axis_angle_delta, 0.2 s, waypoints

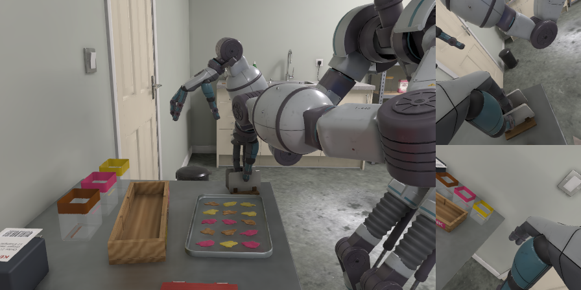R 667 -189 209, 0 0 -100, 100 0 0, 119, tips 21 -14 152, 30 130 154, 6 130 155. L 529 24 64, 0 0 -100, -12 99 0, 1, tips 22 -47 153, 30 -67 155, 6 -69 154. Base. Camera 713 1006 418, -10 -96 -26, -99 10 0

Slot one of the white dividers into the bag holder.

right position: 0.0 0.0 0.0
left position: 0.0 0.0 1.3; gripper: 0.0; thumb: 0.1 -1.2 -0.4; index: 0.0 0.7 -0.3; middle: 0.0 0.2 -0.1
base: 0.0 0.0 0.0
